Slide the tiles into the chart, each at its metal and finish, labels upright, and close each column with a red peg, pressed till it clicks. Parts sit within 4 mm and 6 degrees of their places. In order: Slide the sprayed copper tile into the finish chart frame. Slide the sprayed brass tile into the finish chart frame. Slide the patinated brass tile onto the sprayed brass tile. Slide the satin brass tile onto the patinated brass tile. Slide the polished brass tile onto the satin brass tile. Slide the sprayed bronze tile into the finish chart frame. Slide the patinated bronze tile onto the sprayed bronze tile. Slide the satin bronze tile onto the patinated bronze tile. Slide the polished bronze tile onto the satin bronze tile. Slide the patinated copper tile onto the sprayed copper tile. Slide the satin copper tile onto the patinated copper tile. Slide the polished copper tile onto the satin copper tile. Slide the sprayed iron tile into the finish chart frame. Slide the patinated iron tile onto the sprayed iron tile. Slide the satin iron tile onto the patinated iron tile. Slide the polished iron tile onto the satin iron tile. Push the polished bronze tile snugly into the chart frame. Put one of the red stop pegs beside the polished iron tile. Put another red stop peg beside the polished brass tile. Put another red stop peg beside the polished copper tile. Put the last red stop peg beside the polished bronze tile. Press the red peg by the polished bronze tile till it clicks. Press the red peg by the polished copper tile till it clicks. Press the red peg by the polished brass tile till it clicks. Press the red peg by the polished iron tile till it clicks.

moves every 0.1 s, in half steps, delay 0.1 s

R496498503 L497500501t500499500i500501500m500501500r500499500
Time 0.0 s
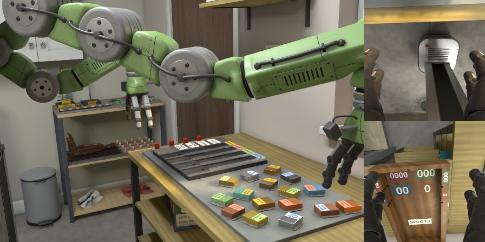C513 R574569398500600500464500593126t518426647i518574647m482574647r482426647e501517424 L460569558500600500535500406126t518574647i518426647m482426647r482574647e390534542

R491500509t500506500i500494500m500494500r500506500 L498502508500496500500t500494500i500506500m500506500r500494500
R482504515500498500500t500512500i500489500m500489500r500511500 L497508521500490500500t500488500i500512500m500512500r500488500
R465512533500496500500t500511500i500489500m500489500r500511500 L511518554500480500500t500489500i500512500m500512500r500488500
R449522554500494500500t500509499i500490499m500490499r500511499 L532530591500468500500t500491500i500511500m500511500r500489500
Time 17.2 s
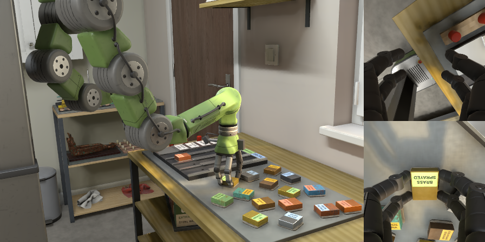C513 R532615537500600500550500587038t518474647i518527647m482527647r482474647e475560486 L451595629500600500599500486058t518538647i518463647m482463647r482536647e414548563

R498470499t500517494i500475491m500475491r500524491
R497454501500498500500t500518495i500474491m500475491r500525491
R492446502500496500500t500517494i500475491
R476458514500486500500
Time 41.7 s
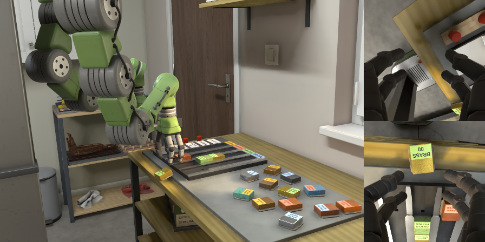C513 R482606567500600501451500587058t519463647i518537646m482537647r482463646e460559496 L451595629500600500599500486058t518538647i518463647m482463647r482536647e414548563

R471530486
R488526493500498500500
R495518497
hold
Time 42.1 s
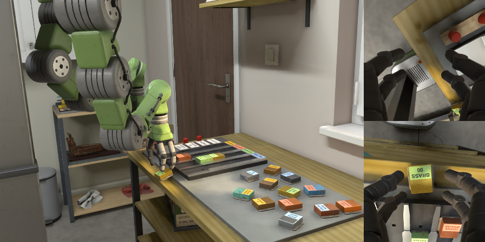C513 R477611565500600500449500586058t519463647i518537646m482537647r482463646e456561491 L451595629500600500599500486058t518538647i518463647m482463647r482536647e414548563

hold
hold
hold
R498498495502498492500
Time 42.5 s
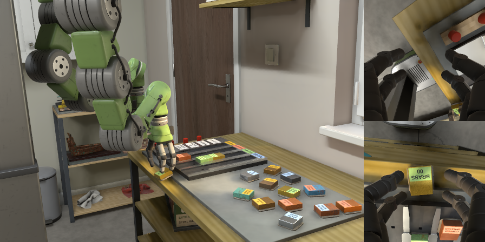C513 R477611565500600500449500586058t519463647i518537646m482537647r482463646e456561491 L451595629500600500599500486058t518538647i518463647m482463647r482536647e414548563

R498496492504496484500
R494494490506494476500
R492492489508494473500
R494494490506496481500
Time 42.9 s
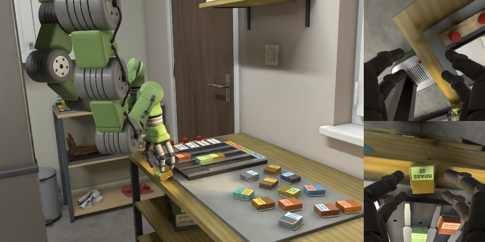C513 R476611564513599504446504584058t519463647i518537646m482537647r482463646e454563488 L451595629500600500599500486058t518538647i518463647m482463647r482536647e414548563

R498498495503498490500
hold
hold
hold
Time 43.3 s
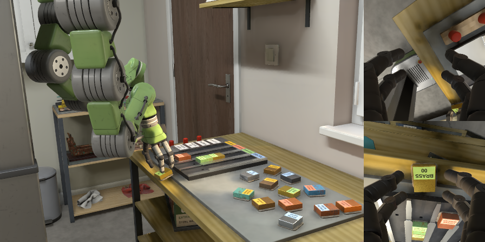C513 R476610563519598506445505584058t519463647i518537646m482537647r482463646e452564485 L451595629500600500599500486058t518538647i518463647m482463647r482536647e414548563

hold
hold
hold
R497498496
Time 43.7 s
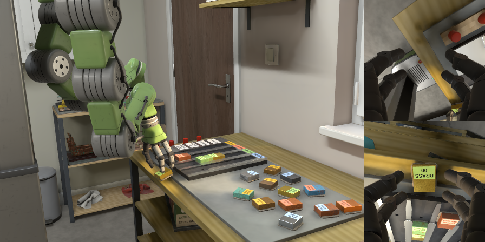C513 R476610563519598506445505584058t519463647i518537646m482537647r482463646e452564484 L451595629500600500599500486058t518538647i518463647m482463647r482536647e414548563

hold
hold
hold
R499508497503498499500t500505500i500495500m500495500r500505500
R501518498505498498500
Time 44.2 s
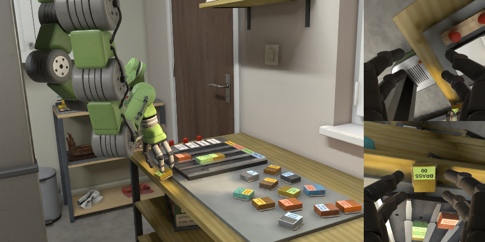C513 R476610563519598506445505584057t519463647i518537646m482537647r482463646e452564484 L451595629500600500599500486058t518538647i518463647m482463647r482536647e414548563

R504526497505500498500t500505500i500495500m500495500r500505500
R507528499504500497500t500505500i500495500m500495500r500505500
R504520500t500505500i500495500m500495500r500505500
R500510500t500505500i500495500m500495500r500505500
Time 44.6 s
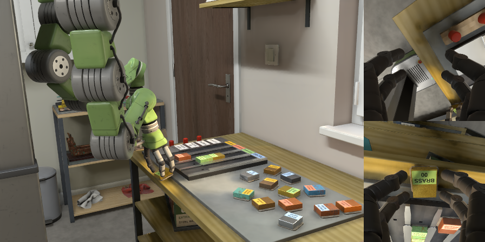C513 R477615563520598509445504583046t519469647i518532647m482531647r482468647e452564482 L451595629500600500599500486058t518538647i518463647m482463647r482536647e414548563

Rt500505500i500495500m500495500r500505500
R499500497t500505500i500495500m500495500r500505500
Rt500501500i500499500m500499500r500501500
R499498497t500506498i500490497m500490497r500510497
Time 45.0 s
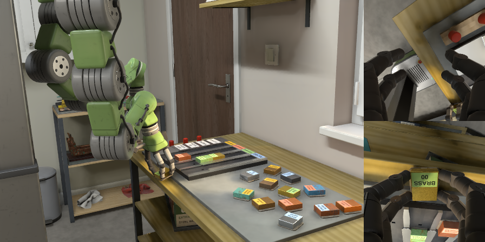C513 R477617563521597509445504583037t519474647i518528647m482527647r482473647e452564482 L451595629500600500599500486058t518538647i518463647m482463647r482536647e414548563

R499486497t500513496i500480494m500480494r500519494
R501472498t500518493i500474490m500474490r500525490
R501454498i500475491m500475491r500524491
R502442501499502502500t500517494
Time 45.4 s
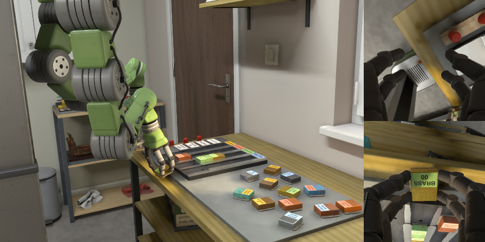C513 R477613563520597509445504583034t519475646i518526646m482525646r482475646e452564482 L451595629500600500599500486058t518538647i518463647m482463647r482536647e414548563

R516450511496508511500
R534468521493516521500
R544492527490520526500
R543506526490520526500
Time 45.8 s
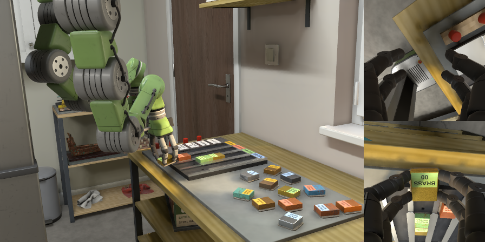C513 R482605566511599505451501587034t519475646i518526646m482525646r482475646e455562489 L451595629500600500599500486058t518538647i518463647m482463647r482536647e414548563

R528516516494514519500
R511518504
hold
R497502496
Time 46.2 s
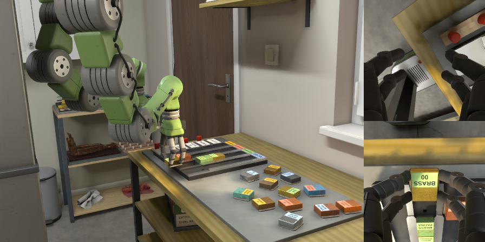C513 R487608570500600500458500591034t519475646i518526646m482525646r482475646e461558498 L451595629500600500599500486058t518538647i518463647m482463647r482536647e414548563

hold
R499500497
hold
hold
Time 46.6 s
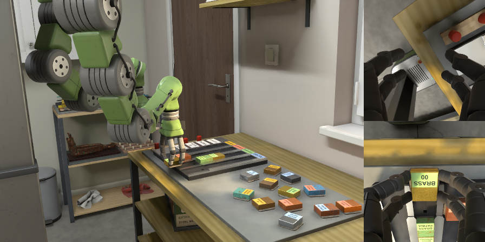C513 R487608569500600500458500591034t519475646i518526646m482525646r482475646e461558497 L451595629500600500599500486058t518538647i518463647m482463647r482536647e414548563

hold
R499498497
hold
hold
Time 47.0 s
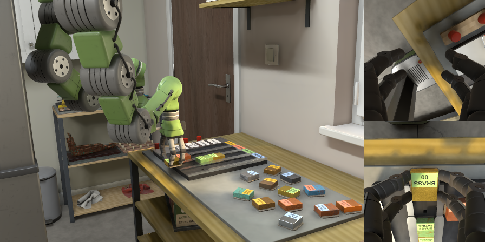C513 R487608569500600500458500591034t519475646i518526646m482525646r482475646e461558497 L451595629500600500599500486058t518538647i518463647m482463647r482536647e414548563

hold
R501506498500498500500
R502512497500496500500
R504514497
R509512500
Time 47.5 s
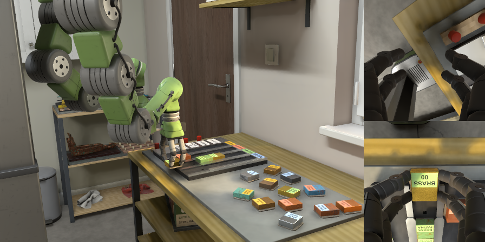C513 R487610570500600500457500590034t519475646i518526646m482525646r482475646e461558497 L451595629500600500599500486058t518538647i518463647m482463647r482536647e414548563

R519508506
R530502512
R537498516
R540498518
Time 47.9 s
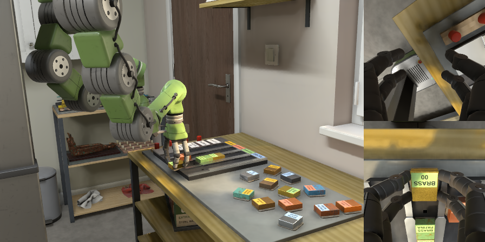C513 R492612572500600500456500590034t519475646i518526646m482525646r482475646e464556501 L451595629500600500599500486058t518538647i518463647m482463647r482536647e414548563

R541500516
R538500514
R529498509
R519498506
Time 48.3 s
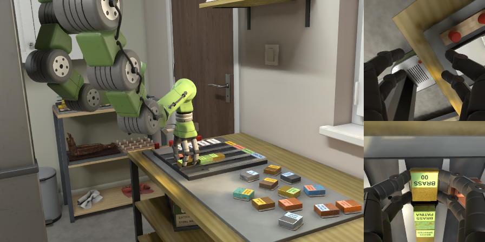C513 R499612575500600500456500590034t519475646i518526646m482525646r482475646e467553505 L451595629500600500599500486058t518538647i518463647m482463647r482536647e414548563

hold
hold
hold
R503500499500500500500t500509498i500487497m500487497r500512497
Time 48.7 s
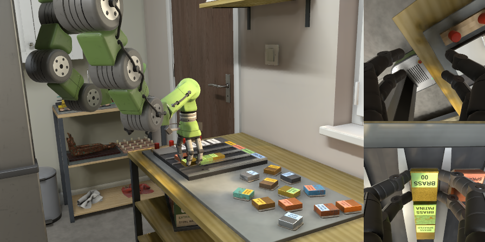C513 R502612576500600500456500590034t519475646i518526646m482525646r482475646e469552506 L451595629500600500599500486058t518538647i518463647m482463647r482536647e414548563

R506500501t500500499i500499500m500499500r500501500
Rt500499500i500501500m500501500r500499500
Rt500499500i500501500m500501500r500499500
R501496498t500498500i500502500m500502500r500498500
R501492498t500498500i500502500m500502500r500497500
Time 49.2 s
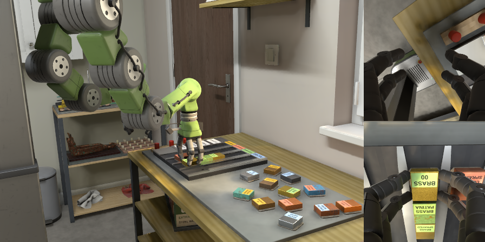C513 R502612577500600500456500590039t519473646i518528646m482528647r482473646e469552507 L451595629500600500599500486058t518538647i518463647m482463647r482536647e414548563

R501478498t500491500i500509500m500509500r500490500
R505466496501498498500t500491500r500488500
R512470486500490500500r500492500
R526480473500480500500r500497500
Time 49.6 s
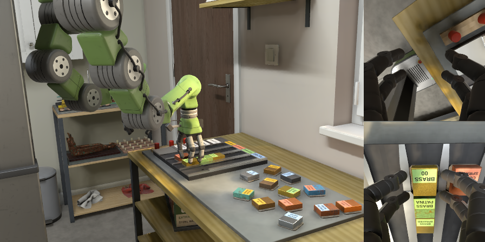C513 R503607576500600500455500589055t519465646i518535647m482535647r482464646e470551506 L451595629500600500599500486058t518538647i518463647m482463647r482536647e414548563

R549490454500464500500
R568496435500448500500r500501500
R583500421500436500500
R592500414500432500500
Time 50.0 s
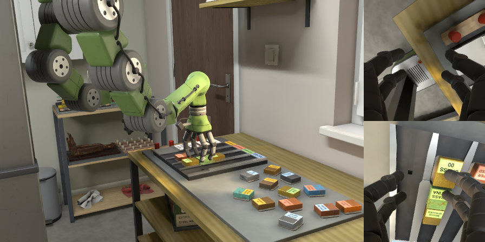C513 R514606566500600500431500573058t519463646i518537646m482536647r482463646e474553500 L451595629500600500599500486058t518538647i518463647m482463647r482536647e414548563

R594498410500430500500
R594498410498428499500
R594500410499428497500
R595498411501428498500
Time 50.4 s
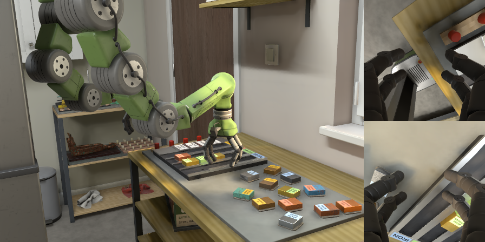C513 R534606548499600500405499530058t519463646i518537646m482536647r482463646e481553493 L451595629500600500599500486058t518538647i518463647m482463647r482536647e414548563

R595498411500428500500
R594498413499428497500
R593498412499428497500
R593498412499430497500
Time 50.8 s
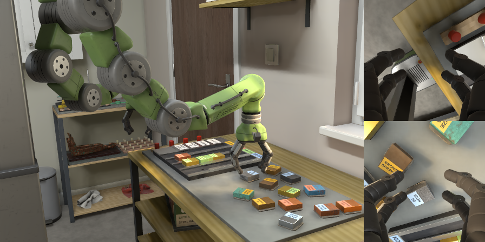C513 R552606532499600501401499486058t519463646i518537646m482536647r482463646e488551489 L451595629500600500599500486058t518538647i518463647m482463647r482536647e414548563

R586498420499436497500
R573500431499444497500
R551508450501458498500
R531516469500474500500
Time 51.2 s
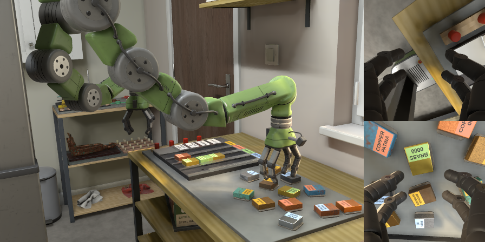C513 R572606514500600500420500440058t519463646i518537646m482536647r482463646e501544484 L451595629500600500599500486058t518538647i518463647m482463647r482536647e414548563

R512516486498488499500
R503508495
hold
hold
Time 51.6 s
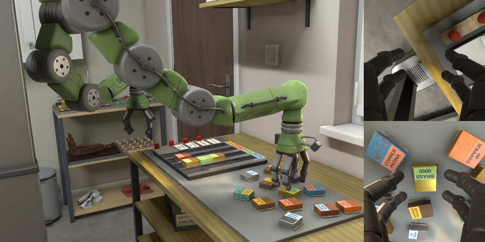C513 R574609511500600500425499433058t519463646i518537646m482536647r482463646e502543484 L451595629500600500599500486058t518538647i518463647m482463647r482536647e414548563

hold
hold
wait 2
R497498501
hold
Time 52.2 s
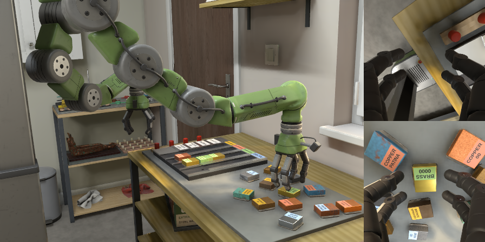C513 R574609511500600500425500434058t519463646i518537646m482536647r482463646e502544484 L451595629500600500599500486058t518538647i518463647m482463647r482536647e414548563

hold
hold
R497506498500498500500t500505500i500495500m500495500r500505500
R496516495500496500500
R496524495500496500500t500505500i500495500m500495500r500505500
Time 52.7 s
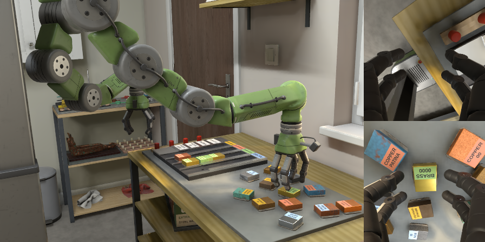C513 R574610511500600500426499433054t519465646i518535647m482535647r482465646e502544484 L451595629500600500599500486058t518538647i518463647m482463647r482536647e414548563

R497528496t500504500i500495500m500495500r500505500
R498520499t500504500i500495500m500495500r500505500
R498510499t500504500i500495500m500495500r500505500
R498500499t500504500i500495500m500495500r500505500
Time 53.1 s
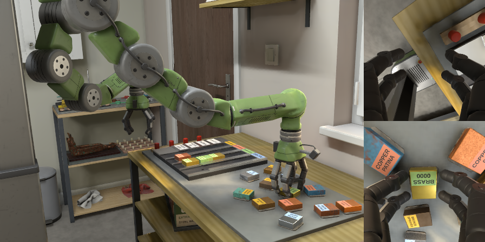C513 R574615511499600499427499432044t519470646i518530647m482529647r482470646e502544484 L451595629500600500599500486058t518538647i518463647m482463647r482536647e414548563

Rt500504500i500495500m500495500r500505500
Rt500499500i500499500m500499500r500499500
Rt500506499i500491498m500490497r500509498
R498488499t500513496i500482494m500481493r500519494
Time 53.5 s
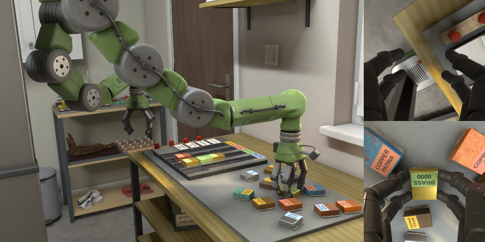C513 R574615511500600499427499432038t519473647i518527647m482527647r482473647e502544484 L451595629500600500599500486058t518538647i518463647m482463647r482536647e414548563

R498474499t500518494i500475491m500474491r500526491
R497458501m500476491
R492448502500502500500
R480454512500512500500
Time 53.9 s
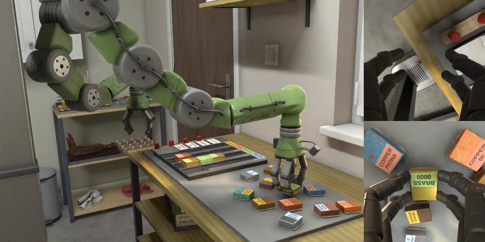C513 R574609511500600500427500432034t519474646i518525646m482525646r482474646e501544484 L451595629500600500599500486058t518538647i518463647m482463647r482536647e414548563

R460474523500524500500
R434488541500540500500
R413496557502552501500e445540513 Le502498501
R398498567502560501500
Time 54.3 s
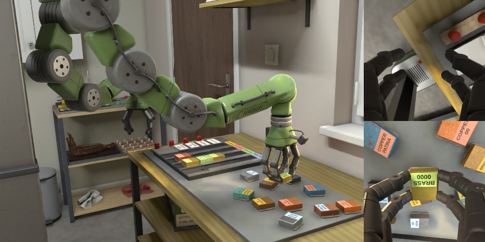C513 R566604516501600500416500445034t519474646i518525646m482525646r482474646e495548484 L451595629500600500599500486058t518538647i518463647m482463647r482536647e414548563

R392500570499566502500
R392498570499568502500
R392500570501568503500
R389500571501566503500
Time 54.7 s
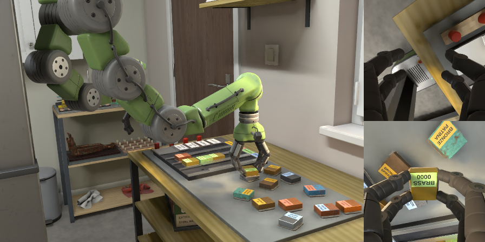C513 R545604531501600500401501488034t519474646i518525646m482525646r482474646e482555487 L451595629500600500599500486058t518538647i518463647m482463647r482536647e414547563

R391500572501566503500
R392500570500566500500
R393500569500568500500
R390500569501568503500
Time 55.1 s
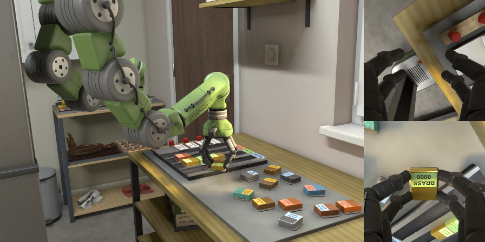C513 R519604548501600499409501541034t519474646i518525646m482525646r482474646e470559490 L451595629500600500599500486058t518538647i518463647m482463647r482536647e414547563

R392500570501566503500
R396500568502564501500
R402498565502562501500
R421502552502550501500
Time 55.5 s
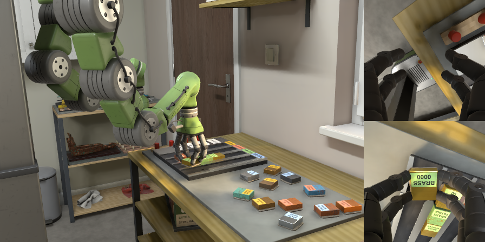C513 R497605562501600499437501578034t519474646i518525646m482525646r482474646e463559496 L451595629500600500599500486058t518538647i518463647m482463647r482536647e414547563

R441508536502538501500
R467518518502522501500
R484520507
R496514500502502501500
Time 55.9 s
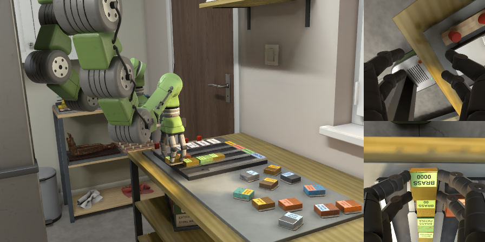C513 R487606569501600499457501590034t519474646i518525646m482525646r482474646e461558498 L451595629500600500599500486058t518538647i518463647m482463647r482536647e414547563

hold
hold
hold
hold
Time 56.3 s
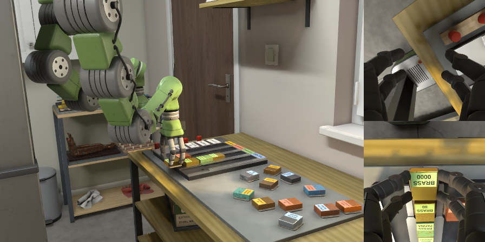C513 R486608570500600500458500591034t519474646i518525646m482525646r482474646e461559498 L451595629500600500599500486058t518538647i518463647m482463647r482536647e414547563

hold
hold
R502498497
hold
R499498497
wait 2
R499504497
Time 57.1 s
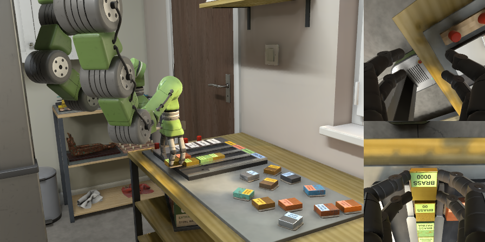C513 R487608569500600500458500591034t519474646i518525646m482525646r482474646e461559498 L451595629500600500599500486058t518538647i518463647m482463647r482536647e414547563

R499510497
R503514499
R506512501
R519508506
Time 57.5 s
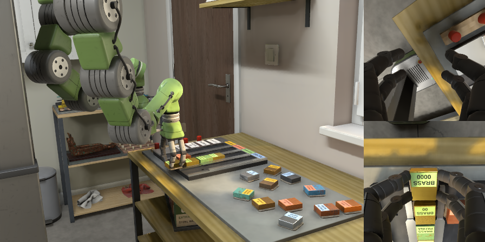C513 R487611570500600500458500591034t519474646i518525646m482525646r482474646e461559498 L451595629500600500599500486058t518538647i518463647m482463647r482536647e414547563

R530502512
R537498516
R540498518
R541498516
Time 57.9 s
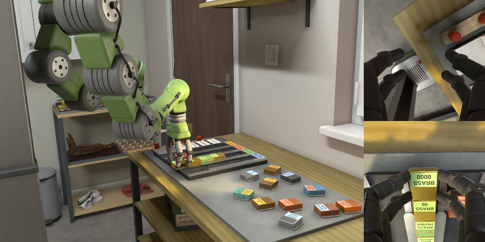C513 R493611573500600500458500591034t519474646i518525646m482525646r482474646e464557501 L451595629500600500599500486058t518538647i518463647m482463647r482536647e414547563

R538498514
R528498511
R518498505
R508498502
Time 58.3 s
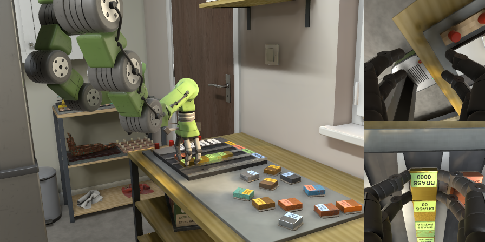C513 R501611576500600500458500591034t519474646i518525646m482525646r482474646e468553506 L451595629500600500599500486058t518538647i518463647m482463647r482536647e414547563

hold
hold
hold
R503498499t500508498i500488497m500488497r500513497 L496486503
R504498500t500501500i500499500m500499500r500501500 L491472511
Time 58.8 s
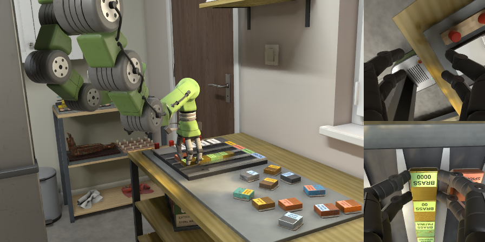C513 R501611576500600500458500591035t519474646i518525646m482525646r482474646e469553506 L451595629500600500599500486058t518538647i518463647m482463647r482536647e414547563

R504498500t500499500i500501500m500501500r500499500 L485450523
Rt500498500i500501500m500501500r500499500 L480432532
R499496497t500498500i500502500m500501500r500498500 L479430534
R499492497t500498500i500502500m500502500r500497500 L483442527
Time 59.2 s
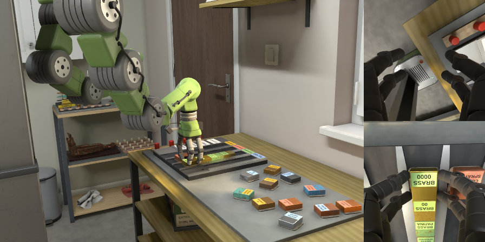C513 R502611577500600500458500591040t519472646i518527647m482527647r482472647e469552507 L447583636500600500599500486058t518538647i518463647m482463647r482536647e415540568

R499480497t500492500i500509500m500510500r500491500 L489462515
R503468495500498500500i500509500 L494482506e501482507
R511466484t500494500e503488502 L497494501e501488503
R520474468500496500500e506506485
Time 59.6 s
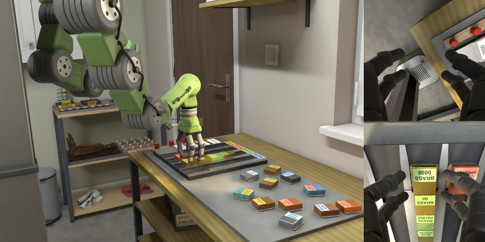C513 R503607576500600500457500590054t519465646i518535647m482535647r482465647e469552507 L446578638500600500599500486058t518538647i518463647m482463647r482536647e416537570

R538482444500492500500e510520469
R556480424500488500500e513520459
R570478408500486500500e516516454
R574480400500486500500e520514456
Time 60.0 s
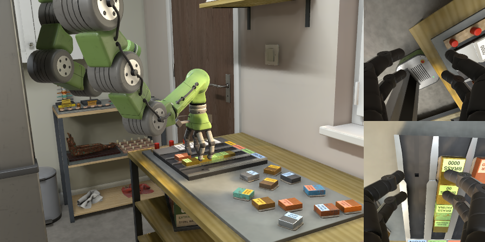C513 R512602564500600501451500587057t519464646i518537647m482537647r482463647e471554501 L446578638500600500599500486058t518538647i518463647m482463647r482536647e416536570

R576478396497486501500e522510457
R576478396497484501500e523506463
R577476399498484499500
R576478396498484499500
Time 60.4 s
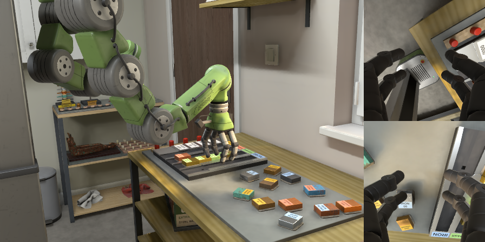C513 R530597541500600501441499581057t519463646i518537647m482537647r482463647e476557489 L446578638500600500599500486058t518538647i518463647m482463647r482536647e416536571

R578476397498486499500
R576478396498486499500
R575478398498484499500
R573478401498486499500
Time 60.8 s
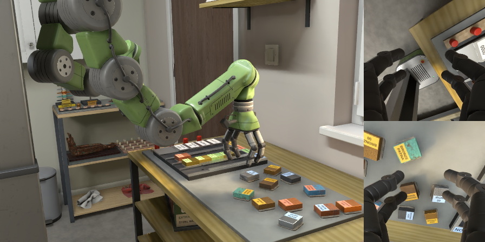C513 R544593522500600500434500575057t519463646i518537647m482537647r482463647e481556484 L446578638500600500599500486058t518538647i518463647m482463647r482536647e416536571

R562482418500488500500
R548484435498490499500
R527490460498494499500
R511494481
